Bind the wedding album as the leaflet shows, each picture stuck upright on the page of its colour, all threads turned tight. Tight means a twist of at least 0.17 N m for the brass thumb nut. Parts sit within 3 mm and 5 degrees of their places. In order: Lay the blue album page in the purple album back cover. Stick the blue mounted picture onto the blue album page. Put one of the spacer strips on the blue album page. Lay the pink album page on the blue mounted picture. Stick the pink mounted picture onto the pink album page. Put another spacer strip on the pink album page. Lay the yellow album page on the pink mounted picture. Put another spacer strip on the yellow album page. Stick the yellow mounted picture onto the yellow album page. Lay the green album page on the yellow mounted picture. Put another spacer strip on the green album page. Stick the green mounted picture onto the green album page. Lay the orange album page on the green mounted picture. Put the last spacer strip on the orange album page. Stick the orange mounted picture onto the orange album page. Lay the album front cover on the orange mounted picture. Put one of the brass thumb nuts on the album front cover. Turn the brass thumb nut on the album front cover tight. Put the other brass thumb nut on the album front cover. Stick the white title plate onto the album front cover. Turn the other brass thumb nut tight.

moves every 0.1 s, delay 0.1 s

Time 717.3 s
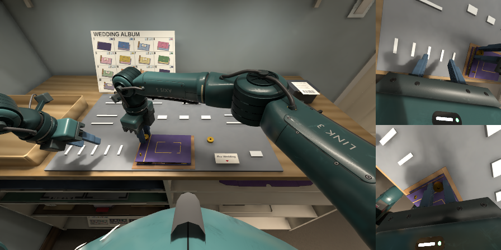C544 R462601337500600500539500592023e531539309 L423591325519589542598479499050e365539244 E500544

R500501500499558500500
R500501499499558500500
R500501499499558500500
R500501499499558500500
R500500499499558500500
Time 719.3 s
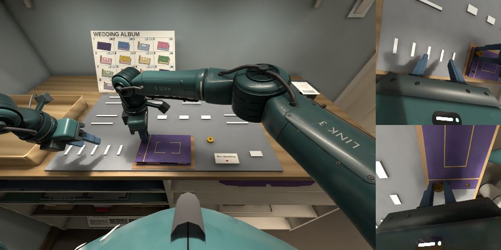C544 R462601337500600501509501400023e531536308 L423591325519589542598479499050e365539244 E500544

hold
hold
R500500500500501500510
R500500500500501500509
hold
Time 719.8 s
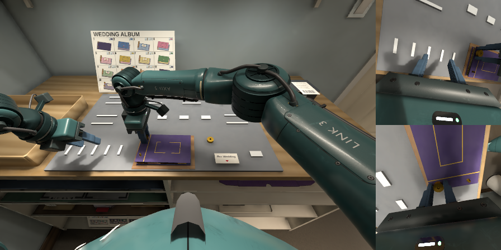C544 R462601336500600500501500400029e531536308 L423591325519589542598479499050e365539244 E500544

hold
R500497500 L503500501500500500486
R500490500 L509500501499500500500
R507486499500496501500e509487503 L520501502498500501500
R521486496500489501500e526485507 L531502504496501502500
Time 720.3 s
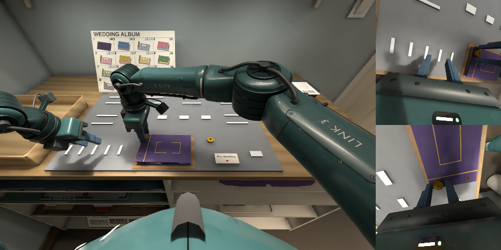C544 R462599336500600500501500400032e531535308 L426591325519589541598479499036e365538246 E500544

R535490494500482500500 L540502506495501503500
R545495492500476500500 L546501507494501503500
R550499490500473500540 L549501507494501503500
R552500490500472500540 L550502507494500503500e537477556
R552500490500471499540 L550502507494500503500e542480552
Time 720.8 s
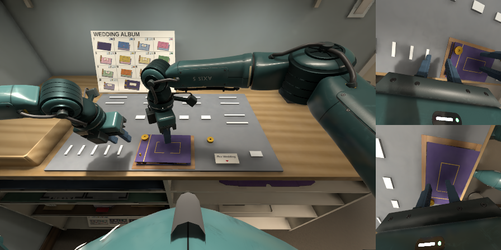C544 R484595332500600500540501409039e553529312 L450592328514594531599485500036e375526273 E500544

R552501490500471499540 L550501507494501503500e544486546
R552501489500472500534 L549501507494501502500e546491540
R553501490500472500500 L549501507494501502500e548494535
R552501490500472499500 L549502506494501503500e550497531
R552501490500473499500 L550502506494501503500e551500527
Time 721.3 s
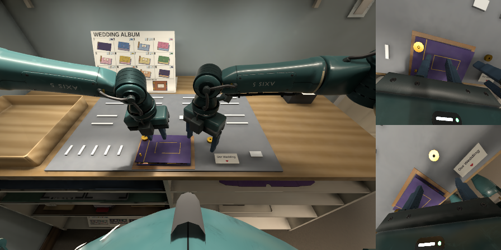C544 R513596326499600501582501443084e582529307 L478593332509598519600491500036e401519298 E500544

R552501490500473499500 L549502507494501502500e551503522
R551500490500472499500 L549501507495501502500
R546500490500475499500 L549501506495501503500
R540500492500479499500 L548501506494501503500
R530501494499484500500 L544502506495501502500
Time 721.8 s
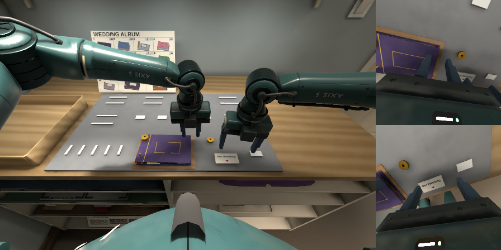C544 R540596320500600501599500490087e607530293 L505594335503600507600497499036e431521310 E500544

R519501496499489500500 L537501506496500502500
R510500498500494499500 L527500504497500501500
L517501502498501500500
R500500500 L509501502
L503500501500500500500
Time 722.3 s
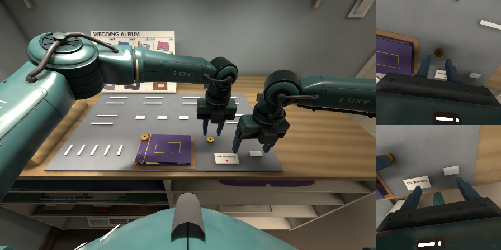C544 R548596319500600500600500504087e615532286 L521595337500600500600500498036e451526311 E500544

hold
hold
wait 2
L499507501
L499514502
L498519502
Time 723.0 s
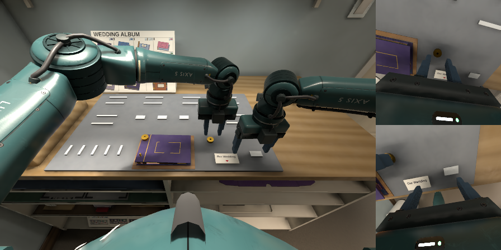C544 R548596319500600500600500504087e615532286 L522596338500600500600500498036e452527311 E500544

L498519501
L499516501
L500512500
L500506500
L500503500
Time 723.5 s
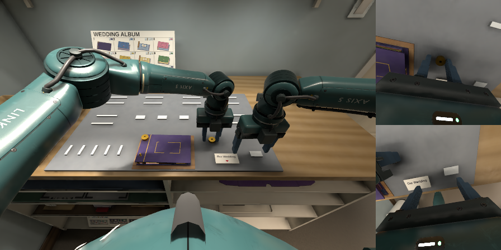C544 R548596319500600500600500504087e615532286 L521605338501600500600499498036e453531312 E500544

hold
L500500500500500500482
hold
hold
hold
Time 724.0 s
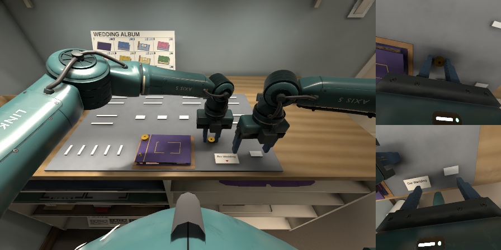C544 R548596319500600500600500504087e615532286 L521605338501600500600499498026e453532312 E500544

hold
hold
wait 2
L500494500
R499500500 L499486500500499500500
R495500500 L494477498500495500500
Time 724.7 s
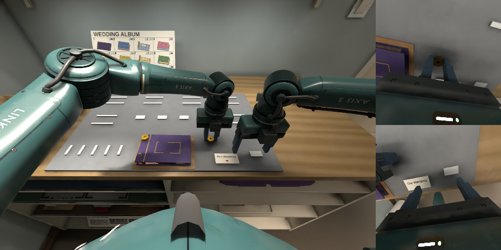C544 R548596319500600500600500504087e615532286 L521603338501600500600499498024e453531312 E500544

R490500500 L486472495500489500500
R483500500 L472480489500477500500
R476500500e484496516 L459491485500467500500
R474500500e481494517 L453498483499462500500
R477499500 L451501482499461500500e455482490
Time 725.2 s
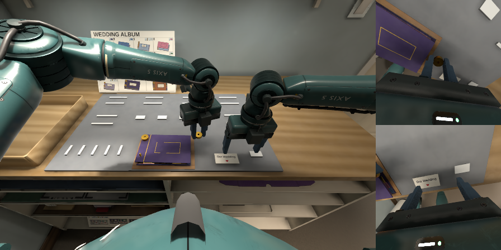C544 R539596319500600500600500504087e609531291 L506594333501600501592499538024e439522311 E500544

R484500500 L451501481499461501500
R491500500 L452500481499461501500
R496500500 L452501482500461500500
L453501483500462500500
L459501485499467500500
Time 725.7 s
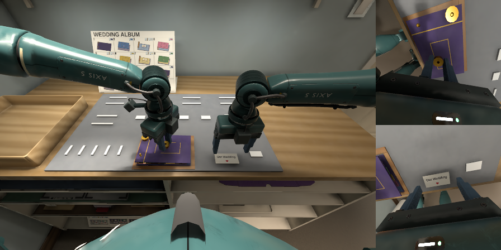C544 R533596319500600500600500504087e603530296 L479595323501600501541499591024e414514303 E500544

L468501488499473501500
L478501492499482501500
L487500495500489500500
L494500498500495500500
hold
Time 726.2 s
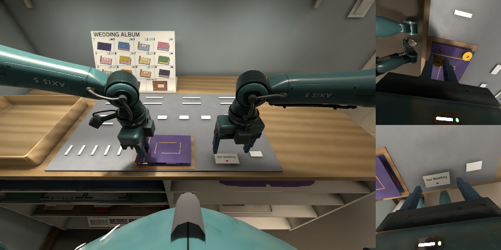C544 R533596319500600500600500504087e603530296 L466595318501600500504500600024e400512295 E500544

L500500500
hold
hold
R499506500500501500500 L493502501
R498513499500502500500 L487504501
R497517499500502500500 L488505501
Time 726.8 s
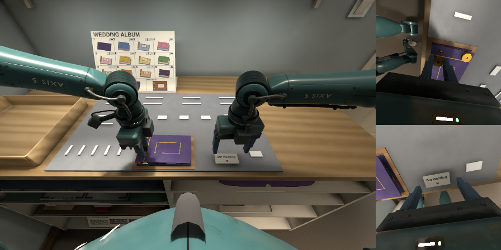C544 R533597319500600500600500504087e603530296 L465595318500600500504500600024e399513294 E500544

R497518499500502500500 L493505500
R499515499 L497505500
R500510500 L499505500
R500506500 L500505500
L500506500
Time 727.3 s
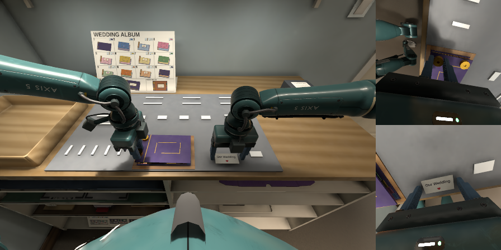C544 R532605318500600500600500501087e602534298 L461597319500600500504500600024e396514293 E500544

hold
R500500501500500500484
hold
hold
R500500500
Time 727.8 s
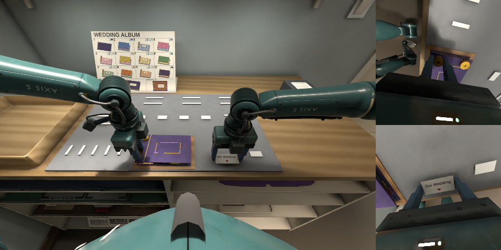C544 R532606319500600500600500501076e602535298 L461598319500600500504499600024e396515293 E500544

hold
hold
hold
R500495501 L500501500
R499488501 L501496500
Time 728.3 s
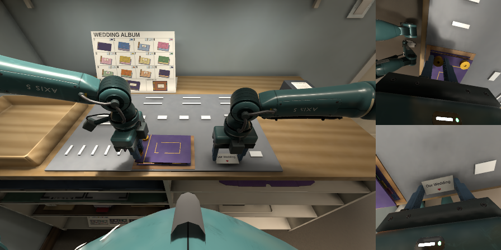C544 R532606318500600500600500501072e602535298 L461598319500600500504500600024e396514293 E500544

R495479502 L506493500
R488474505 L511491499e510491503
R476481511 L510495500
R467491515499501500500 L507499500
R467497515 L504501500
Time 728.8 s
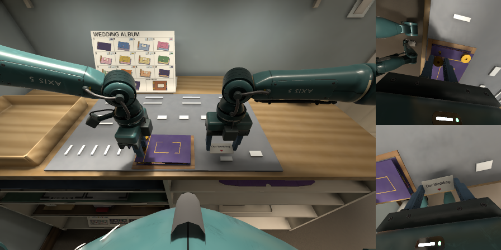C544 R524595322500600500600500501072e597530300 L465594318500600500504500600024e399512294 E500544

R473499512
R482500508
R490500505
R496500503
hold
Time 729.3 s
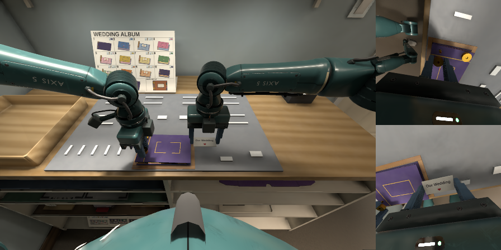C544 R513595327501600500600499500072e585530307 L466595318500600500504500600024e400512294 E500544

hold
R500500500
L499500500
L493501501
L488503501
L490505500
L494505500
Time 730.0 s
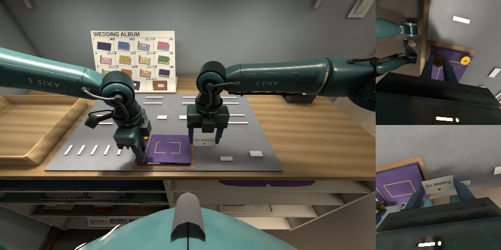C544 R513595327500600500600500500072e584530307 L463595319500600500504500600024e398512293 E500544

L497505500
L499505500
L500505500
L500505500
hold
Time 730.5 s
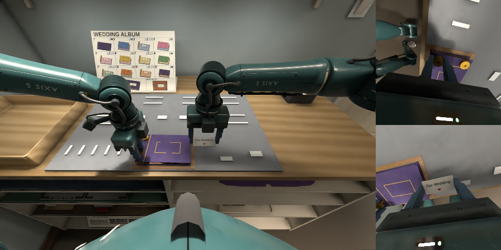C544 R513595327500600500600500500072e584530307 L461597319500600500504500600024e397514293 E500544

hold
L500501500
L501496500
L506492500
L510491499
L511495499
L508499500
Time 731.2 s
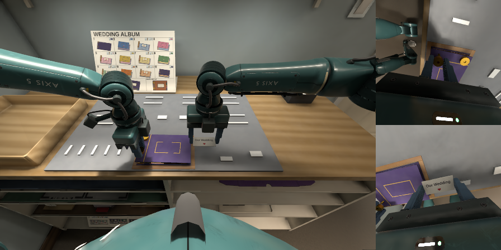C544 R513595327500600500600500500072e584530307 L464595318500600500504500600024e398512293 E500544

L504500500
hold
hold
hold
hold
L494502500
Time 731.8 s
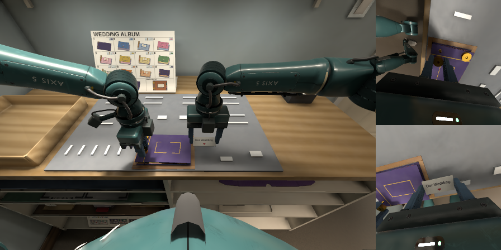C544 R513595327500600500600500500072e584530307 L466594318500600500504500600024e400512294 E500544

L488505500
L489506500
L494506500
L498505500
L499505500
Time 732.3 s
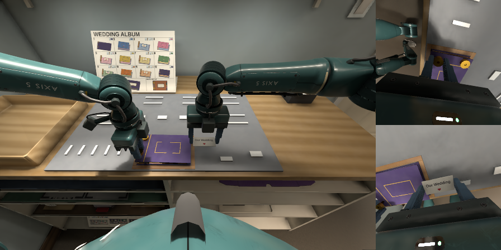C544 R513595327500600500600500500072e584530307 L462597318500600500504500600024e397514293 E500544

L500505500
L500506500
hold
hold
L500500500500524500500
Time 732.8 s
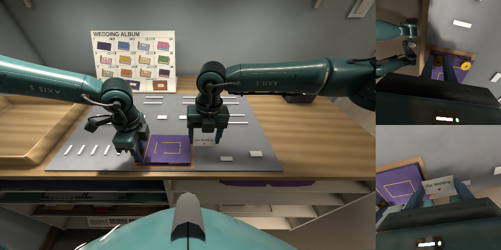C544 R513595327500600500600500500072e584530307 L462599319500600500504500600024e397514293 E500544

L500501500500549500500e499503501
L500501500500557500500
L500502500500557500500
L500502500500557500500
L500502499500558500500e499504500
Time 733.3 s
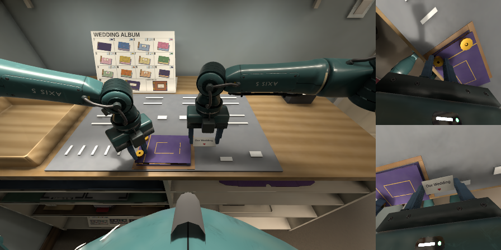C544 R513595327500600500600500500072e584530307 L462599319500600500582500558024e396517294 E500544

L500502499499558500500
L499502499499557500500
L499502499499557500500e499505501
L499502499499558500500
L499502499499558500500
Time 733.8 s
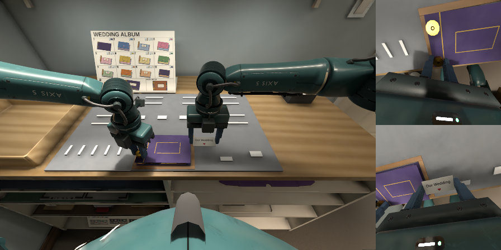C544 R513595327500600500600500500072e584530307 L462599319500600500588500453024e395519294 E500544

L499502499500557500500e499504500
L499502499499557500500
L499502500499558500500
L498502500499558500500e499503500
L498502500500557500500
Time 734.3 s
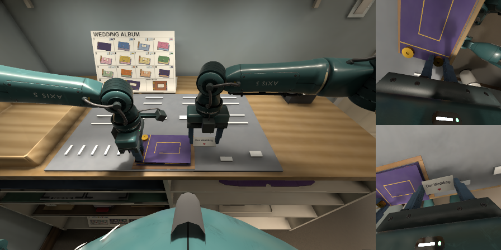C544 R513595327500600500600500500072e584530307 L462599319501600500497500400024e394522294 E500544

L498502500500557501500
L499502500500558501500
L499502500499557500500e501501501
L499502500499557500500
L499502500500558501500
